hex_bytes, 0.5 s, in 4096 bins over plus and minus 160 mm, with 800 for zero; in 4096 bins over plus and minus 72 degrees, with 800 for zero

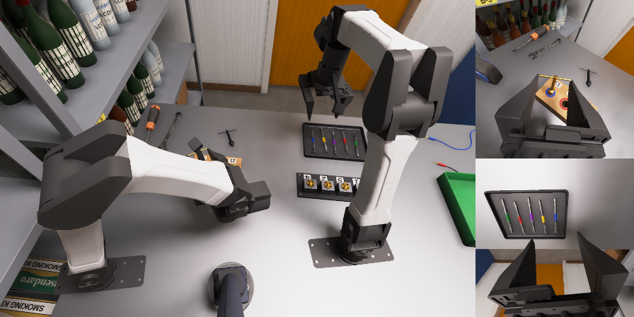R 243 508 512, 3 100 3, -100 3 -8, 75. L -100 519 381, -39 43 81, 90 2 43, 54. Camera 635, 0 81 58, 100 0 0

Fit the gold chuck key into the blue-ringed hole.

8008008008008008000007B682085880785480B6AD
